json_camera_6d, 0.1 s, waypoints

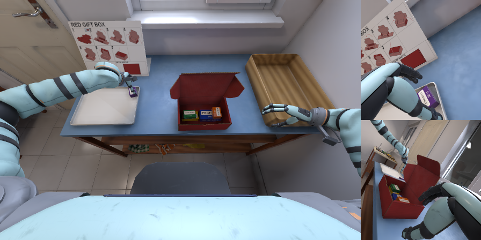R 362 -4 488, -54 32 78, -67 -73 -16, 59, tips 13 3 104, 18 75 105, 4 76 105. L -248 -177 630, 16 39 91, 29 86 -42, 73, tips 13 4 105, 18 -82 106, 3 -82 105. Base. Head 0 56. Camera 1341, 0 -44 -90
{"right": {"position": [0.362, -0.004, 0.488], "rotation": [-0.515, 0.607, -0.605, -0.666, -0.728, -0.163], "gripper": 0.059, "thumb": [0.013, 0.003, 0.104], "index": [0.018, 0.075, 0.105], "middle": [0.004, 0.076, 0.105]}, "left": {"position": [-0.248, -0.177, 0.630], "rotation": [0.942, -0.333, -0.028, 0.291, 0.858, -0.423], "gripper": 0.073, "thumb": [0.013, 0.004, 0.105], "index": [0.018, -0.082, 0.106], "middle": [0.003, -0.082, 0.105]}, "base": [0.000, 0.000, 0.000], "head": [0.001, 0.977]}

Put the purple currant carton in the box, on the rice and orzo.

{"right": {"position": [0.362, -0.004, 0.488], "rotation": [-0.515, 0.607, -0.605, -0.666, -0.728, -0.163], "gripper": 0.059, "thumb": [0.013, 0.004, 0.105], "index": [0.018, 0.074, 0.105], "middle": [0.004, 0.075, 0.105]}, "left": {"position": [-0.279, -0.191, 0.655], "rotation": [0.938, -0.346, -0.023, 0.306, 0.857, -0.415], "gripper": 0.074, "thumb": [0.013, 0.004, 0.105], "index": [0.018, -0.082, 0.106], "middle": [0.003, -0.083, 0.106]}, "base": [0.000, 0.000, 0.000], "head": [0.007, 0.974]}
